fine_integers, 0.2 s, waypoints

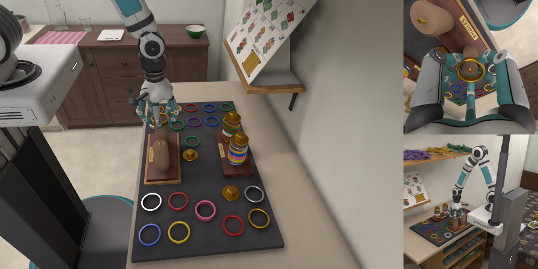R 413 56 974, 0 0 -100, 4 100 0, 56, tips 0 -36 146, 33 -11 146, 21 29 146, -21 29 146, -33 -11 146. Base. Camera 473 -573 1464, 10 73 -67, 99 -11 3
41292,5593,97438,609,31409,1,5553,0,-3601,14649,3325,-1075,14585,2113,2865,14585,-2072,2906,14594,-3314,-1081,14641,0,0,0

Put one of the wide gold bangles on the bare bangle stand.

41401,5596,91627,607,31388,1,4078,0,-3311,14572,2852,-921,14440,1817,2476,14464,-1859,2613,14424,-2756,-880,14494,-17,44,0
